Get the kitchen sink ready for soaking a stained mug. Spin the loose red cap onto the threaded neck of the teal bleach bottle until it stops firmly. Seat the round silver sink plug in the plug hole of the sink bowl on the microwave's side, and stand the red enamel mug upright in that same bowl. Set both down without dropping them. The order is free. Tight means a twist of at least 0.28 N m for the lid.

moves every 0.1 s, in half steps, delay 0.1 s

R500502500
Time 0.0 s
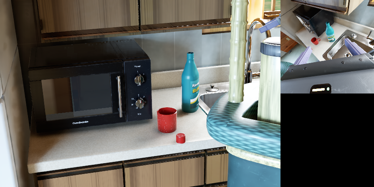C521 R613588648421550536544505590110e626502584

R473520495504490497500
R430548487509472491500
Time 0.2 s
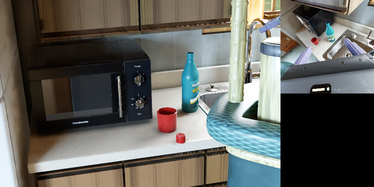C521 R611589647421550534541503591110e626502585

R401568481513460489500
R396572478516458488490
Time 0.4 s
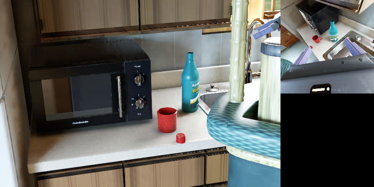C521 R601597645418552524527497596110e624504589

R400570476512466486500
R401570472505478487475
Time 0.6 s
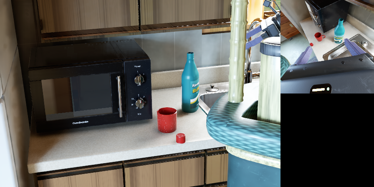C521 R590604643418555516513491599100e621506594

R402570470499490486500
R404570471495500484483
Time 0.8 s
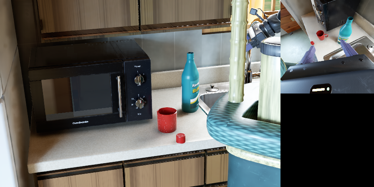C521 R579612640421560512508491599084e616508597

R405568470493506483500
R407568466491506484484e432514513
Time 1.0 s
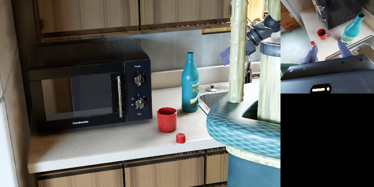C521 R568619637425565512509493599067e610509599

R405568465491506484500e425520517
R404568467493506483484e422522515
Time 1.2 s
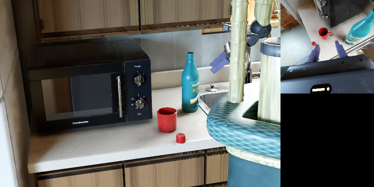C521 R558627633429570510511496599050e602512601

R408570469493506483500e418528513
R409572471491506484500e412536512
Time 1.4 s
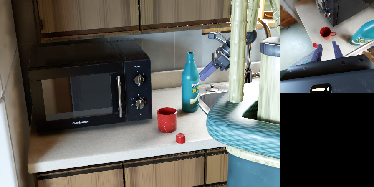C521 R547634629434575510513498599034e592515603

R415568477493504487500e417540510
R425560483
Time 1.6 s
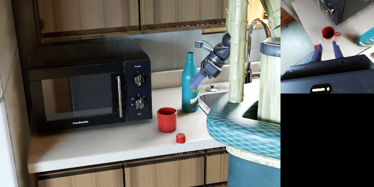C521 R538642627439579509514500599034e583520605

R436556488
R440556493500500500500
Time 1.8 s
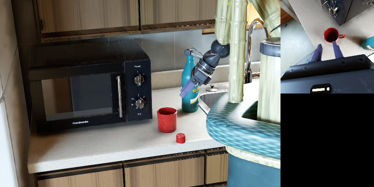C521 R531648625439579509514500599034e575525606

R446552494
R456542497
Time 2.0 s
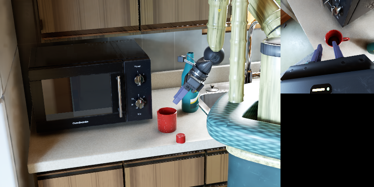C521 R525654625439579508514500599034e569531608

R471530498
R483518498
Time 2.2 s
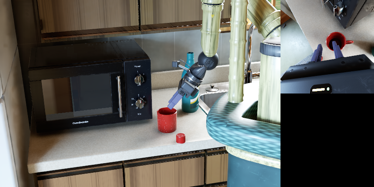C521 R521657625439579508514500599034e565534608

R491510500
hold
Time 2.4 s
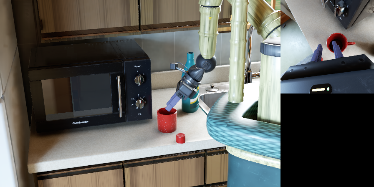C521 R520658625439579509514500599034e564535608

R500502500
hold
hold
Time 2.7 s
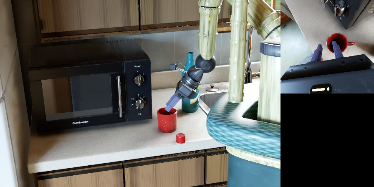C521 R520658625439579509514500599034e564535608

R496518500
R488546501
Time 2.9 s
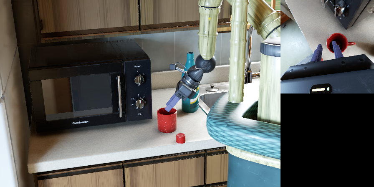C521 R520659625439579509514500599034e563536608

R485558503
R486552501
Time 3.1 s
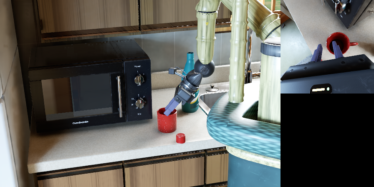C521 R518666625439579509514500599034e560542610

R490536502
R496522500
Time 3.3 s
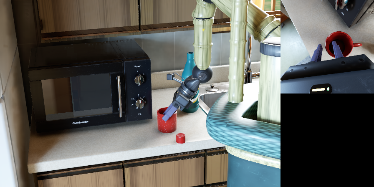C521 R517670625439579509514500599034e557546611

R497512501
hold
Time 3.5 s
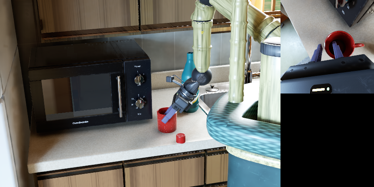C521 R516671625439579509514500599034e557547612

hold
R501502498500498500466
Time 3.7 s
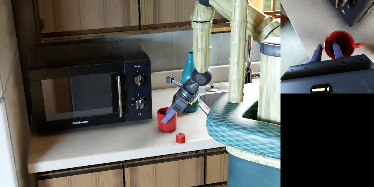C521 R516671625439579509514500599034e557547612

hold
hold
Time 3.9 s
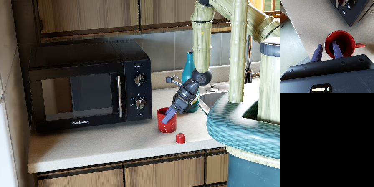C521 R516671625439579508513500599011e557547612

hold
hold
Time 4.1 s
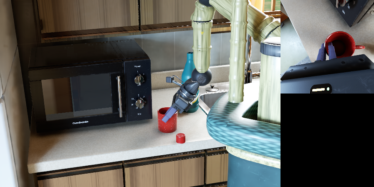C521 R516671625439579508513500599009e557547612

hold
R521474500
R543446505498502499500
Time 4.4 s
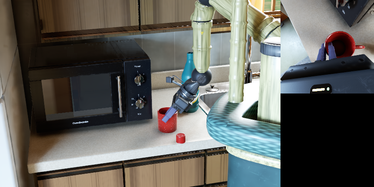C521 R517671625440579508513500599009e558545612

R566446524500506500500
R584466543500508500500
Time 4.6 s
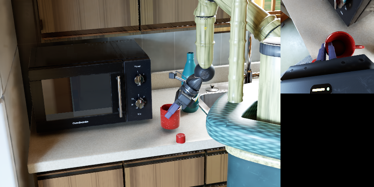C521 R523664626440579509514500599009e565539612

R595484560500510500500
R602494568500512500500
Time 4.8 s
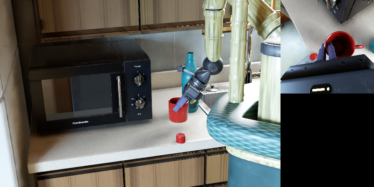C521 R532661632440579511518500598009e573536616

R605500567500512500500
R604502569500512500500e568500534
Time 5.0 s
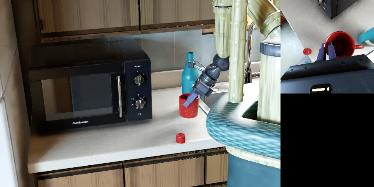C521 R544660639441579513523500597009e581536620

R603502571501514498500e566502529
R602504568503514499500e570504526
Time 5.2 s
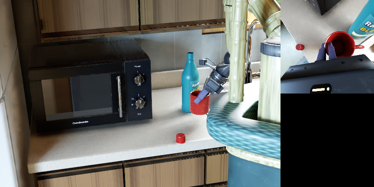C521 R555660647441579516527501596009e588537624

R602504568502512501500e571506524
R601504570500512500500e567510523
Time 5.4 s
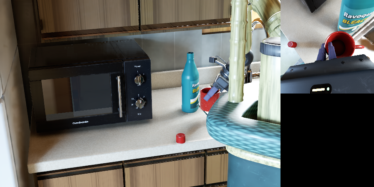C521 R566661654442579520532500595009e596538627

R593516577501514498500e558522527
R581534582501514498500e548540533
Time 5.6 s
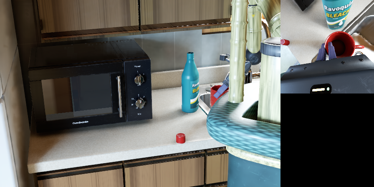C521 R577661662443579522536500593009e603540630

R557558585500512500500e533564540
R532576583502508501500e518584543
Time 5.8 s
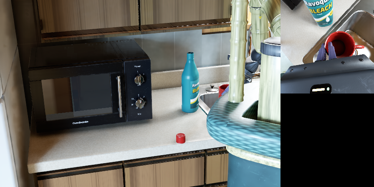C521 R585666671445580525541500591009e607547635

R508588579503506499500
R490594574503506499500
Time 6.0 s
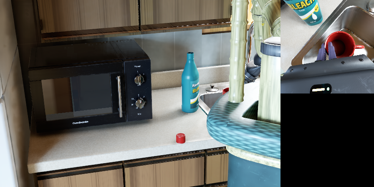C521 R588675680445579526543500590009e608558639

R485596571502506501500
R485598571502506501500e491610525
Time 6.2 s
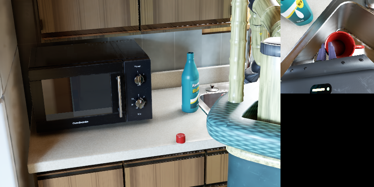C521 R587685688445579527544500590009e608570643

R486592565503506499500e486608517
R485584553
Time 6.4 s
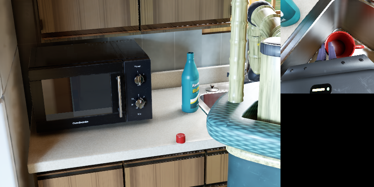C521 R585696696446579528546501589009e607582645

R490572536
R493560521500502500500
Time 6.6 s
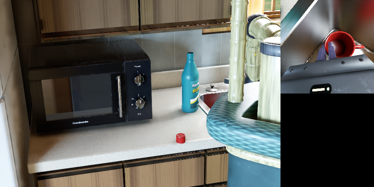C521 R584705701446579528547500588009e607592646

R495544509
R496530503
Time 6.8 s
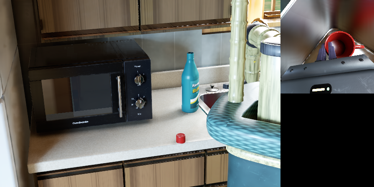C521 R584711703447580528547500588009e607598645

R498518499
R500512500
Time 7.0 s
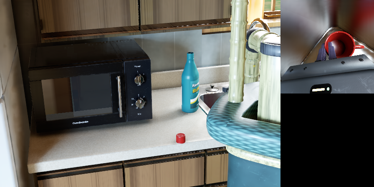C521 R584713703447580529547500588009e607600645

hold
hold
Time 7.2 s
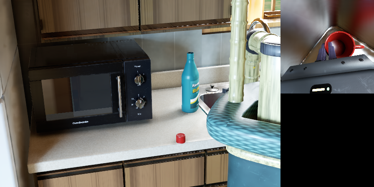C521 R584714703447580529547500588009e607601645

R500504500500500500519
hold
